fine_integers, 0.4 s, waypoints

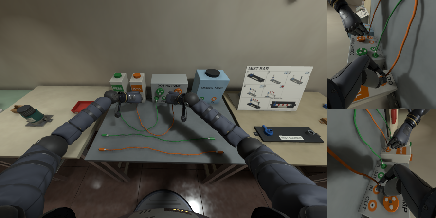R 674 -62 80, 69 -16 -70, 22 97 0, 0, tips 14 36 125, 16 54 126, 7 44 67, -10 42 59, -21 40 54. L 705 179 58, 70 4 -71, -5 100 0, 0, tips 16 -34 126, 17 -50 125, 7 -44 67, -10 -41 60, -22 -40 55. Base. Head 0 47. Camera 128 0 588, 68 0 -73, 0 -100 0
67358,-6194,8040,2657,23399,-1088,0,1419,3610,12521,1624,5351,12615,654,4384,6700,-1001,4165,5946,-2149,4037,5381,70472,17936,5810,-654,23652,224,0,1562,-3375,12557,1682,-5049,12525,673,-4363,6747,-1006,-4130,6015,-2165,-4037,5457,0,0,0,-14,8195

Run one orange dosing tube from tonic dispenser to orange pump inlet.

67694,-6376,7322,2282,23642,-970,0,1535,4504,12278,1716,4621,12422,656,4384,6712,-1010,4159,5944,-2111,4040,5393,71851,18101,5961,-668,23601,231,0,1574,-5007,12179,1789,-4111,12218,673,-4463,6547,-1006,-4230,5815,-2171,-4136,5246,5,0,-3,-14,8194
